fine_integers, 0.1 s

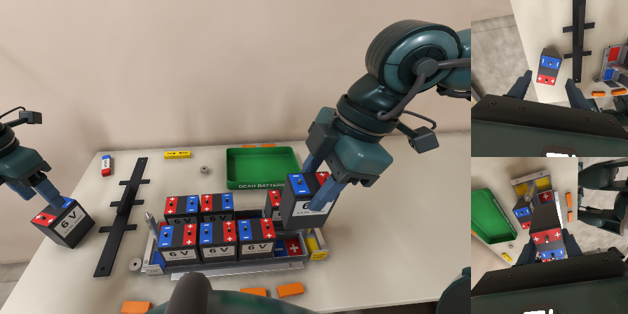R 308 -174 215, 1 24 -97, -100 10 1, 47. L 433 320 145, 0 0 -100, -44 -90 0, 67. Base. Head -10 42. Camera 112 -15 485, 73 -13 -67, -17 -98 0
30775,-17415,21525,-19851,21887,2565,4694,43284,31971,14511,30557,-7118,-21,6693,0,0,0,-1752,7332

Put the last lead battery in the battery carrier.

30685,-17485,16799,-19860,21915,2614,3738,43411,32167,14475,30649,-7027,23,6693,1,-2,-2,-1747,7328
